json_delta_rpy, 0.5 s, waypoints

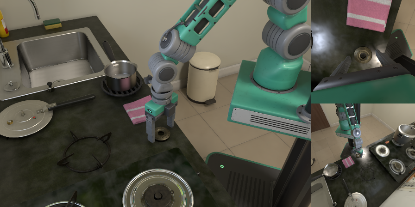R 390 256 24, 1 0 -100, -38 -93 -1, 90. Camera 162 921 736, 27 -72 -64, -94 -35 0

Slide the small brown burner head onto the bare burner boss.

{"arm": {"position": {"x": 0.2, "y": 0.2, "z": -9.7}, "rotation": {"roll": 0.0, "pitch": -0.1, "yaw": 0.0}, "grip": 0.45}}
